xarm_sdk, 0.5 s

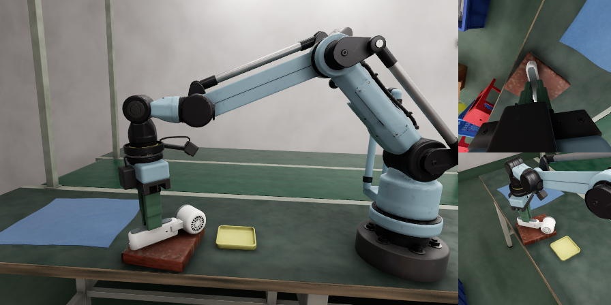R 495 42 72, -6 -5 -100, 65 -76 0, 12. Camera 327 515 306, 5 -98 -19, -100 -5 3
arm.set_servo_cartesian([495.3, 42.0, 72.2, 179.7, 4.4, 40.2])
arm.set_gripper_position(111)

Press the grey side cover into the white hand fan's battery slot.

arm.set_servo_cartesian([495.3, 42.0, 75.4, 179.7, 4.5, 40.1])
arm.set_gripper_position(2)
